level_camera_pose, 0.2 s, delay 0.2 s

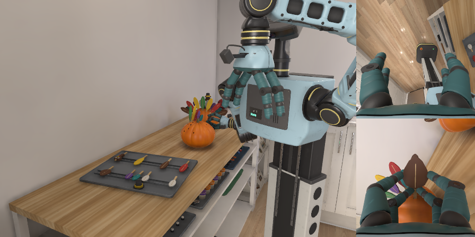R 197 461 1706, -89 1 46, 20 92 35, 43, tips 18 -30 130, 19 29 131, -19 8 131, -19 -10 130. L 164 129 606, 0 100 0, -53 0 85, 112, tips 19 66 131, 19 -66 131, -19 -66 131, -19 66 131. Base. Camera 587, 0 25 97, 100 1 0
R549615677411501546520592535043t500500500i500500500m500500500r500500500 L541532401500600500447500585112t500500500i500500500m500500500r500500500 B500500500

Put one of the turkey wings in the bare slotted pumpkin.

R548617674411501546520592535028t500514497i500477493m500481491r500518491
